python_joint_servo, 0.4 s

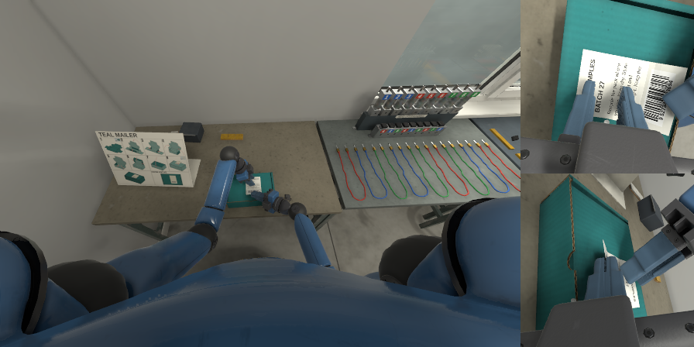R joints -10 -15 98 70 -44 -147, 453 -2 102, 56 76 -33, 50 1 87, 0. L joints -16 19 84 20 -97 -70, 530 11 100, -1 -34 -94, -100 -1 1, 28. Torso joints 727. Base. Camera 99 -5 858, 53 -4 -85, -7 -100 0
right.servo_j([-0.172, -0.261, 1.711, 1.216, -0.776, -2.558])
right.gripper.move(0.000)
left.servo_j([-0.276, 0.326, 1.458, 0.343, -1.687, -1.228])
left.gripper.move(0.028)
torso.move(0.727)
base.move(0.000, 0.000, 0.000)

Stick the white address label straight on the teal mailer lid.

right.servo_j([-0.171, -0.256, 1.706, 1.214, -0.779, -2.553])
right.gripper.move(0.001)
left.servo_j([-0.273, 0.340, 1.378, 0.349, -1.649, -1.235])
